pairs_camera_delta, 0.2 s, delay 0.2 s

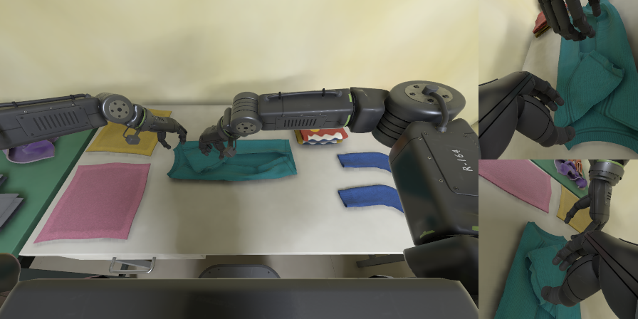R -77 -16 541, 1 58 81, -92 -31 23, 33, tips 13 16 104, 18 62 105, 3 62 105, -10 62 102, -24 64 92. L -212 -53 594, 0 58 81, -86 42 -30, 33, tips 13 -17 104, 18 -62 105, 3 -62 105, -10 -63 102, -23 -65 92. Base. Head 0 54. Camera 1311, 0 -58 -81

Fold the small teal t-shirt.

R: position x=-66 y=+15 z=+5 rotation rx=-0.2 ry=-7.8 rz=-10.3 grip=+1 thumb thumb_x=+0 thumb_y=+0 thumb_z=+0 index index_x=+0 index_y=+0 index_z=+0 middle middle_x=+0 middle_y=+0 middle_z=+0 ring ring_x=+0 ring_y=+0 ring_z=+0 little little_x=+0 little_y=+0 little_z=+0 | L: position x=-6 y=-10 z=+25 rotation rx=+0.1 ry=+7.6 rz=+10.4 thumb thumb_x=+0 thumb_y=+0 thumb_z=+0 index index_x=+0 index_y=+0 index_z=+0 middle middle_x=+0 middle_y=+0 middle_z=+0 ring ring_x=+0 ring_y=+0 ring_z=+0 little little_x=+0 little_y=+0 little_z=+0 | base forward=+0 left=+0 turn_left=+0.0
